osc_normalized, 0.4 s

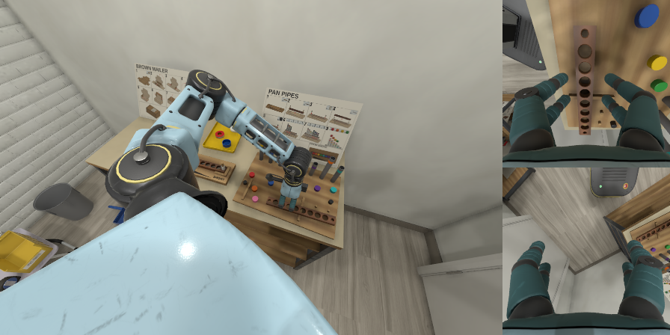R 365 -263 406, 0 0 -100, 0 100 0, 112, tips 19 -66 131, 19 66 131, -19 66 131, -19 -66 131. L 390 203 74, 3 -6 -100, 86 51 -1, 50, tips 19 33 131, 19 -33 131, -19 -33 131, -19 33 131. Base. Head 52 53. Camera 99 59 663, 37 48 -80, 79 -61 0

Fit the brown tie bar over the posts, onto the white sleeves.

[0.000, -0.006, -0.001, 0.000, 0.000, 0.000, -1.00, 0.000, 0.000, 0.000, 0.000, 0.000, 0.000, 0.000, 0.000, 0.000, 0.000, 0.000, 0.000, 0.093, -0.184, -0.038, 0.000, 0.000, 0.000, 0.11, 0.000, 0.000, 0.000, 0.000, 0.000, 0.000, 0.000, 0.000, 0.000, 0.000, 0.000, 0.000, 0.000, 0.000, 0.000, 0.000, 0.000]
